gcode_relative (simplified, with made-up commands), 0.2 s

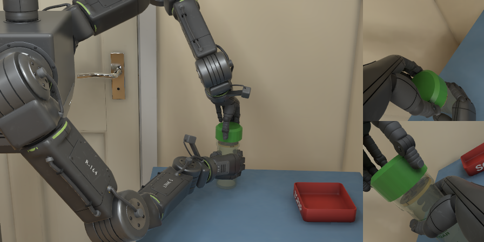R 494 243 897, 17 97 -16, 99 -17 0, 25, tips 14 16 103, 19 56 105, 4 51 104, -10 58 101, -22 67 92. L 491 216 973, 0 -1 -100, -44 -90 1, 60, tips 13 -6 105, 18 -79 106, 3 -79 105, -11 -76 102, -24 -78 91. Base. Camera 287 -1091 1466, 6 94 -34, 100 -6 1

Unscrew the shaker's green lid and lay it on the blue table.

T1 G91 G1 X0.0 Y0.0 Z0.0 A0.0 B0.0 C0.0 S9.3
T1 M100 (index) -0.4 -1.2 -1.2
T1 M100 (little) 2.2 2.0 0.0
T2 G91 G1 X0.0 Y0.0 Z0.0 A0.0 B0.0 C0.0 S45.1
T2 M100 (thumb) -0.1 1.1 0.5
